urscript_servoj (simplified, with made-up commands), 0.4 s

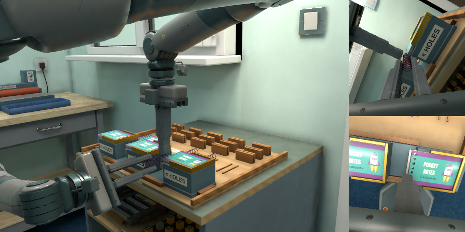R joints 100 6 -110 98 -82 70 -91, 535 66 99, -1 0 -100, 0 -100 0, 0. L joints 16 26 -81 128 -69 -87 20, 479 65 74, 100 0 0, 0 -56 -83, 20. Torso joints 709. Base. Camera 42 -500 360, 67 71 -23, 72 -69 -3
right: servoj([1.7523, 0.1012, -1.9221, 1.7098, -1.4262, 1.2176, -1.5918])
right: rq_move(255)
left: servoj([0.2875, 0.4532, -1.4169, 2.2408, -1.1957, -1.5141, 0.3488])
left: rq_move(216)
set_torso([0.709])
set_base([0.000, 0.000, 0.0000])

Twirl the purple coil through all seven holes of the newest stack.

left: servoj([0.4195, 0.4621, -1.5637, 2.2334, -1.1612, -1.6439, -0.6430])
left: rq_move(218)
set_base([0.000, 0.000, 0.0002])
